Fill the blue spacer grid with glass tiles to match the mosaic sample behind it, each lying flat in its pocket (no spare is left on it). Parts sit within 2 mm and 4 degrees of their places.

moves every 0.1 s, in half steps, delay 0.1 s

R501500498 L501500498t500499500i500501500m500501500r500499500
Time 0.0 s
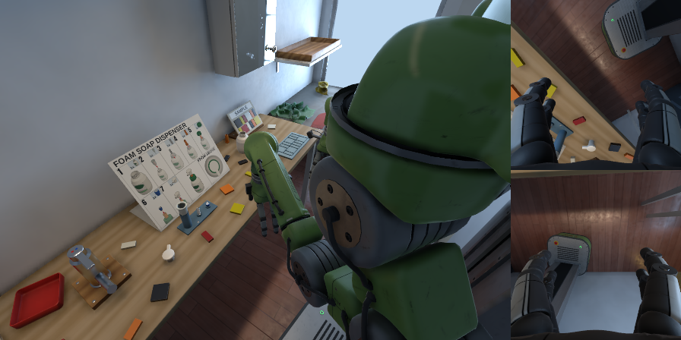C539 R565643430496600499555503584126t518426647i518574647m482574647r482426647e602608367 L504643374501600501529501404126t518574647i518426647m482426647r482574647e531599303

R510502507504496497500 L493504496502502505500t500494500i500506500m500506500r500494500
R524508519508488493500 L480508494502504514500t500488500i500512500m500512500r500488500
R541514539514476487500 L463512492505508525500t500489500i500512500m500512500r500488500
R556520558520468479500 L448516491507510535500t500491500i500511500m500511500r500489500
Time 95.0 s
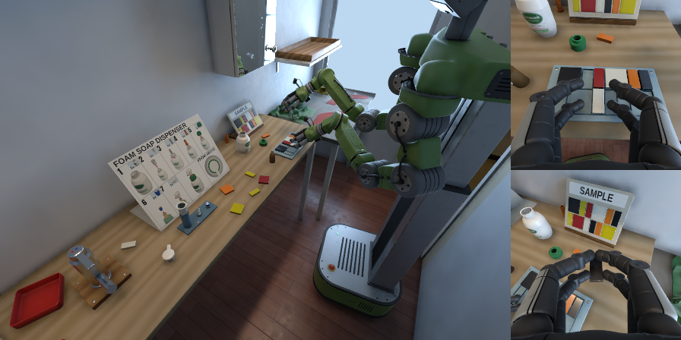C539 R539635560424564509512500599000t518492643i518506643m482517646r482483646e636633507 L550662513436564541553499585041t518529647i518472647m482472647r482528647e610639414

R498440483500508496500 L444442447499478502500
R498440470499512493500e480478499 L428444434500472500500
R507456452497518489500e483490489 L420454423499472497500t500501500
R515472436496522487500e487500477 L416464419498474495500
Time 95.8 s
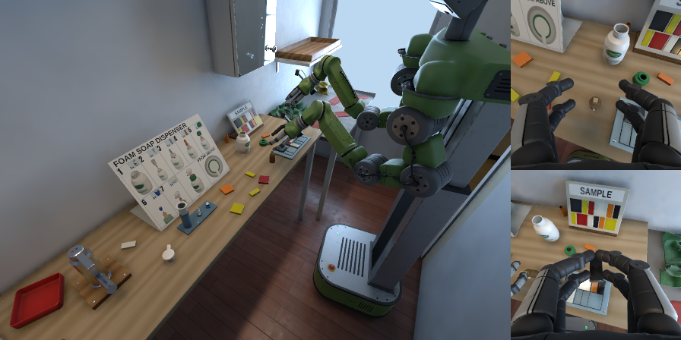C539 R544621541438575524536500593000t518492643i518506643m482517646r482483646e632627502 L518646482431570519526499597066t518541647i518459646m482459647r482541647e604633414

R532520438495518488500 L426508403496504487500
R531528440496516491500 L429514403497508489500
R531536444496514491500 L435518399496510491500
R530544450496512491500 L440516397496510494500
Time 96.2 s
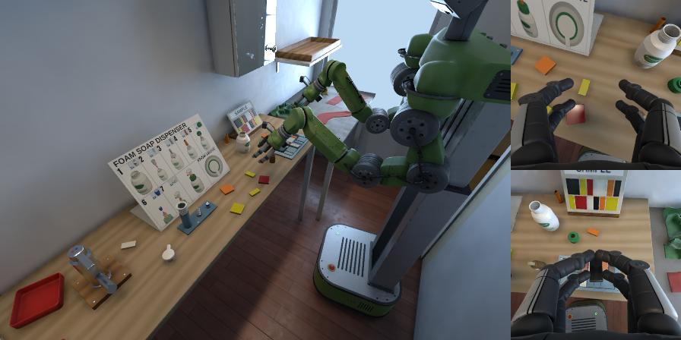C539 R551626528447580529548500588000t518492643i518506643m482517646r482483646e639627495 L502648461439577520530499595066t518541647i518459646m482459647r482541647e599632411

R527554460496510494500 L447518394499510497500
R522564471496508495500 L452522392499508502500
R515568480 L460522390500504504500
R509570487499502497500 L466522386503500508500
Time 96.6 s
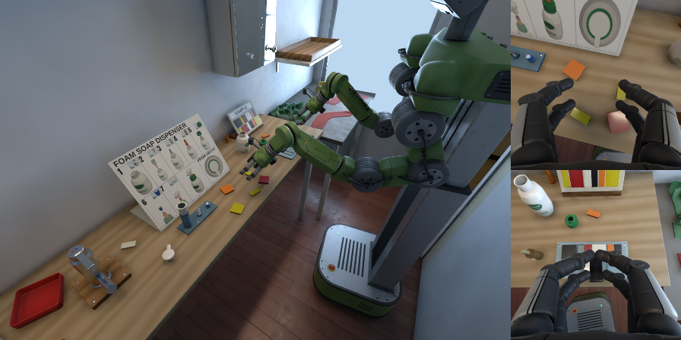C539 R556638520453583530554500584000t518492643i518506643m482517646r482483646e647630492 L490653438442578523537499593066t518541647i518459646m482459647r482541647e596632406

R505572494 L476526384503498513500
R504570497 L482530387502494514500
R500560500 L487534408503492513500
R499550502 L493538431502492510500
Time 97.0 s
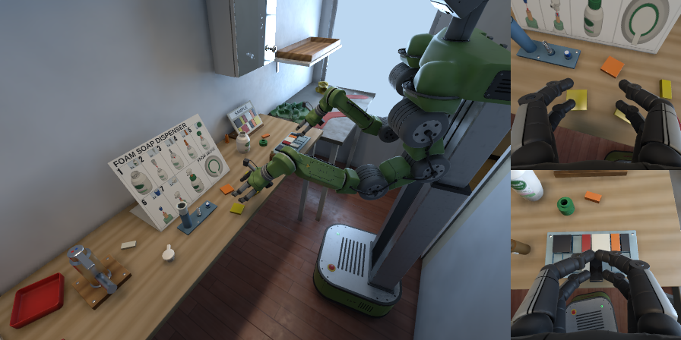C539 R557653519454583531555500584000t518492643i518506643m482517646r482483646e653636491 L484659413435572524535500594066t518541647i518459646m482459647r482541647e598636400

R499536502 L493536461502494505500
R502522501 L493530483501496503500
R502510501 L496516494
hold
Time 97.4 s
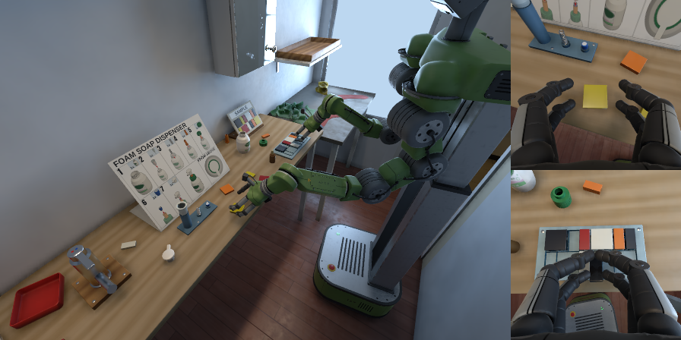C539 R556660519454583530555500584000t518492643i518506643m482517646r482483646e655639491 L482666406432570523531499595066t518541647i518459646m482459647r482541647e599639399

hold
hold
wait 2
R502500501 L503500504
hold
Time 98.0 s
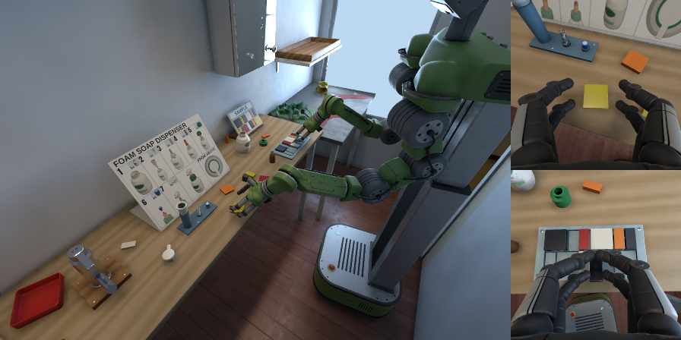C539 R556661519454583530555500584000t518492643i518506643m482517646r482483646e655639491 L482666406432570522531500595066t518541647i518459646m482459647r482541647e599639399

R502500501
hold
hold
R493508505498502499500 L493514501t500497500i500503500m500503500r500497500
R486516509497502496500 L486528502t500492500i500508500m500508500r500492500
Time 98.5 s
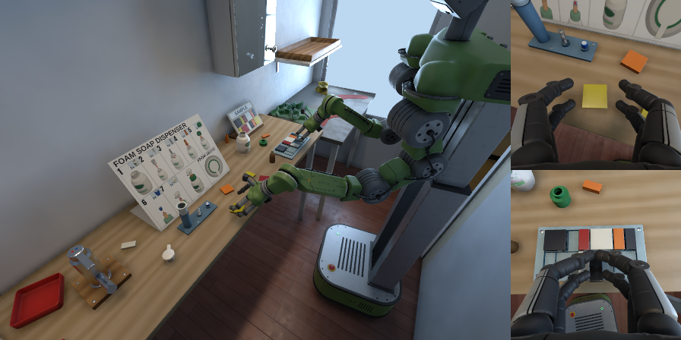C539 R556661519454583530555500584000t518492643i518506643m482517646r482483646e655639491 L482666406432570522531500595066t518541647i518459646m482459647r482541647e600639399

R489520508 L489526503t500488500i500512500m500512500r500488500
R493518505 L499514502t500488500i500512500m500512500r500488500
R498512504 Lt500488500i500512500m500512500r500488500
R502506501 Lt500497499i500504499m500505499r500495499
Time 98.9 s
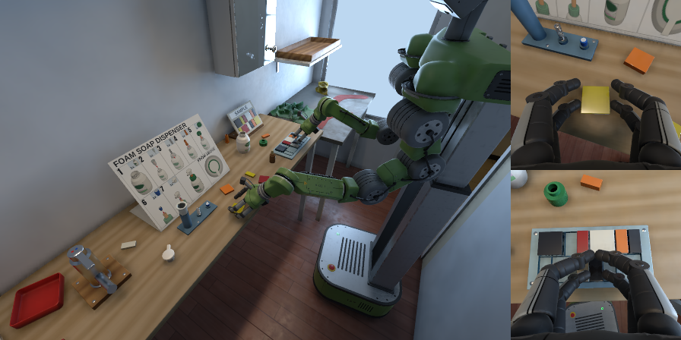C539 R553665521455584530555500583000t518492643i518506643m482517646r482483646e652640491 L480670407432570522531500595041t518528647i518471647m482469647r482530647e598640399

R499504502 L503504499t500497498i500506498m500509497r500491497
Lt500496498i500509497m500514496r500487496
R499500502
R500500500 Lr500487497
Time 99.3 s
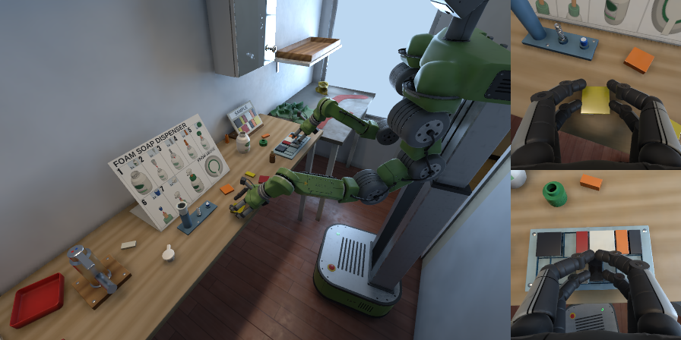C539 R553666521455584530555500583000t518492643i518506643m482517646r482484646e652640491 L480670406432570522531500595026t518522645i518480644m482471646r482529646e598641399

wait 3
Rm500489496
Rt500497501i500503501m500493498r500508498
Rt500491503i500511503m500500499r500500499
Rt500487503i500515504m500505501r500495501
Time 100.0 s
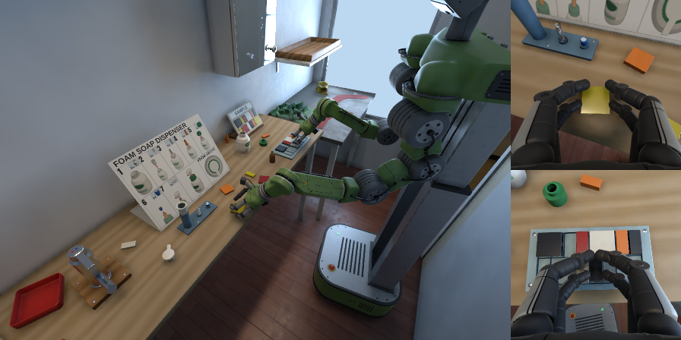C539 R553666521455584530555500583002t518490644i518508643m482517646r482483646e652640491 L480670406432570522531500595021t518520645i518484644m482471646r482529646e598641399

Rt500489502i500513503m500505501r500494501
Rm500505501r500494501
Rm500502500r500497500
hold
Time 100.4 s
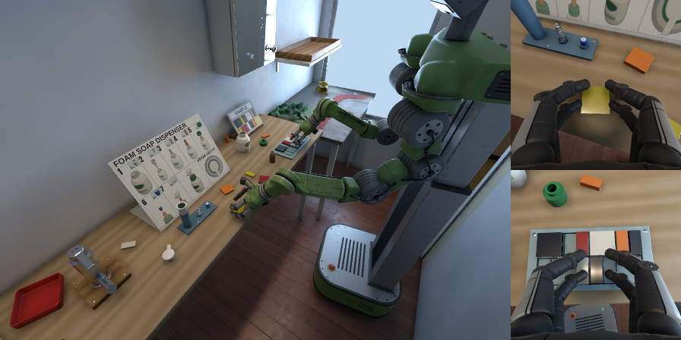C539 R553666521455584530555500583028t518478647i518522646m482522647r482478647e652640491 L480670406432570522531500595021t518520645i518484644m482471646r482529646e598641399

hold
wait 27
R503490499t500497500i500503500m500503500r500497500 L504484500
R503476499t500494500i500506500m500506500r500494500 L504462500
R503462499r500495500 L502432501
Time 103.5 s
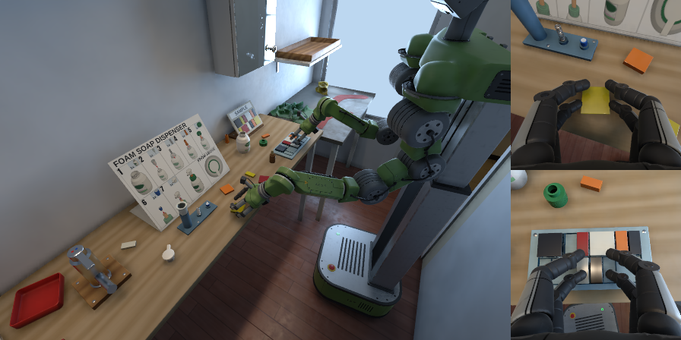C539 R553664521455584530555500583032t518476647i518524647m482524646r482476646e652640491 L480668407432570522531500595021t518520645i518484644m482471646r482529646e598640399

R502452501i500504500 L504414505
R502440501 L506394514
R503432504 L510384528
R502428505e466482505 L522388549500502500500e481470511
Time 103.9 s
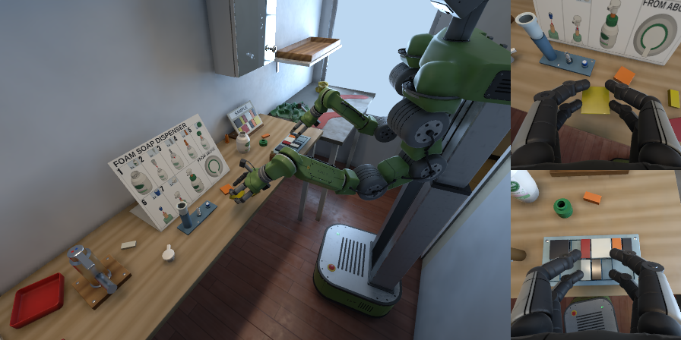C539 R553653521455584530555500583041t518472647i518528647m482528646r482472647e649636492 L481648409432570522531500595021t518520645i518484644m482471646r482529646e595635399

R501428507e461488507 L533404571499504497500e479486514
R499428511e458488508 L543422587499506497500e485494520
R499430515501500503500e456486511 L553440599499506497500
R500432522501498503500e460484513 L561458605499506497500
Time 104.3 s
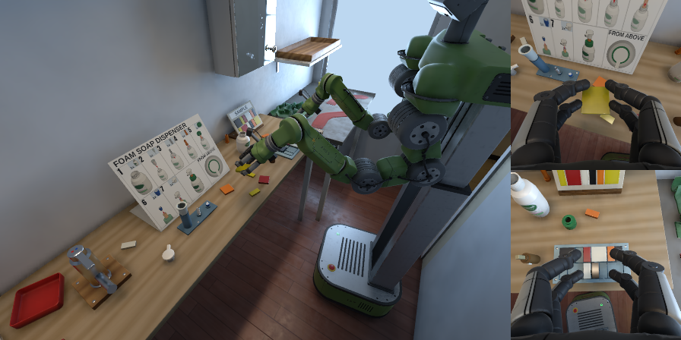C539 R552637523455584530555500583041t518472647i518529647m482528646r482472647e641633493 L488629425433570524534500594021t518520645i518484644m482471646r482529646e592630402

R501434528501498503500e461480514 L564468607499508497500
R506440537503498504500e467482517 L569476607501508498500
R507446544504496505500e477482519 L569484607502508496500
R509454552504494506500e485484521 L569490607500508496500
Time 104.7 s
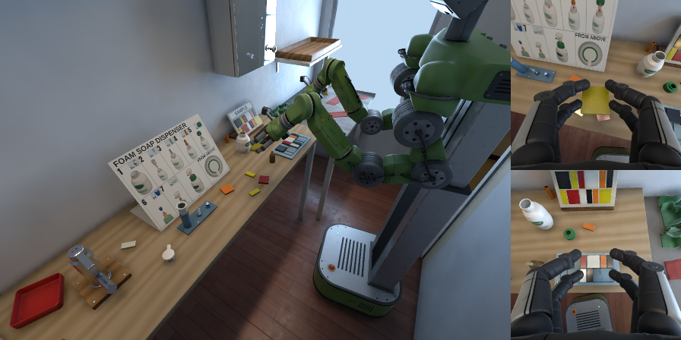C539 R552623530452582530554500584041t518472647i518529647m482528646r482472647e633629496 L502622448435571526538500593021t518520645i518484644m482471646r482529646e596627407

R513462558505494507500 L571492606499508497500
R516472565505496507500 L574496605499508497500
R518476565504496509500 L574496605500508496500
R523482566506494510500 L575498604500508496500
